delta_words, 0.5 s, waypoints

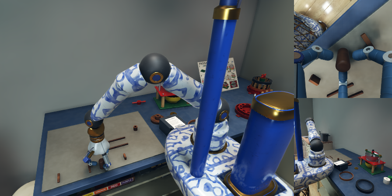R -208 654 591, 0 100 0, -68 0 73, 40, tips 0 -28 132, 24 14 133, -24 14 132. Base. Camera 686, 0 47 88, 100 0 0

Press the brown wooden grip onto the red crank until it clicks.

R down 3 away 1 tipaway 0 close 3t500504500i498498500m502499500
